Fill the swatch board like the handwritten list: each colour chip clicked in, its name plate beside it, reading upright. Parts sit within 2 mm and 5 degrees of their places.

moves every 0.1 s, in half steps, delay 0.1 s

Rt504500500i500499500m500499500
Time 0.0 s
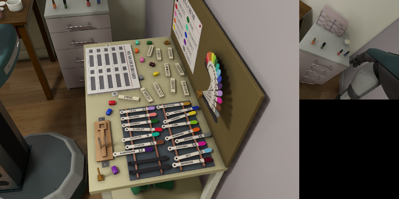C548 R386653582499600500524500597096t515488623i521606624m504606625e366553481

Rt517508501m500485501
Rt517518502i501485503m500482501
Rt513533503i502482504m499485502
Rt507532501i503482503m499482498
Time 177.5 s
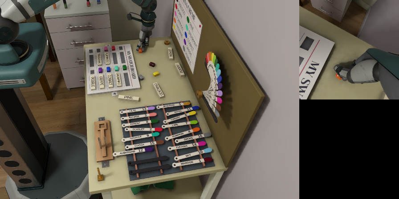C548 R496706518493580440509560579000t549550617i520544619m505540564e445592483

hold
hold
R500490500
R498478499
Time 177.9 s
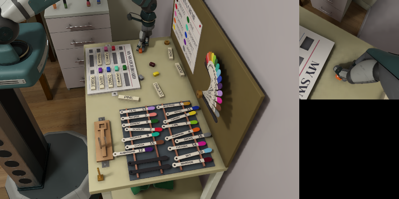C548 R496706518493580440509560579000t548549617i520543619m505540564e445592482

R491466498
R480462500500496500500
R456468501500490500500
R432478500499488502500
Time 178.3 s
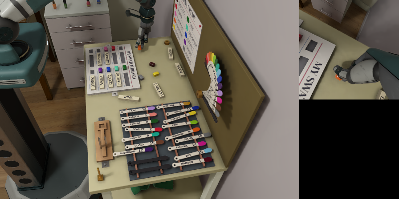C548 R493699518494580440508560580000t548549617i520543619m505540564e441584482

R413486500499486502500
R403494500500486500500
R399500499500488500500
R397500498499490502500
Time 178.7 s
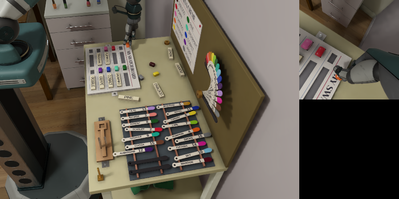C548 R474697518501580440500560580000t548549617i520543619m505540564e432573483

R397500498499494502500
R400500498
R408500497
R421502496
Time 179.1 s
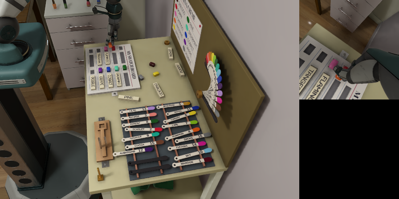C548 R453697517503580440497560580000t548549617i520543619m505540564e422566485

R446510498
R470520499
R490524500
R497522500
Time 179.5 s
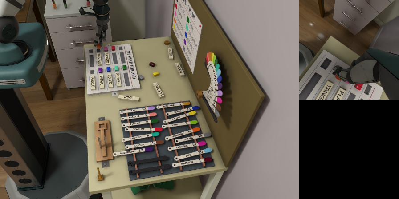C548 R443699517502580440497560580000t548549617i520543619m505540564e419566487

R500512500
hold
hold
R500504500
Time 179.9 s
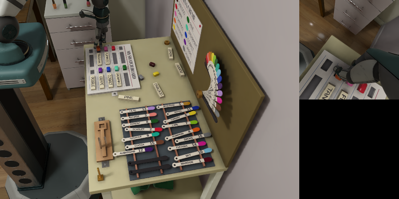C548 R443702517502580440497560580000t548548617i520543619m505540564e420567488

R500508500
R500510500
R500508500
R500506500
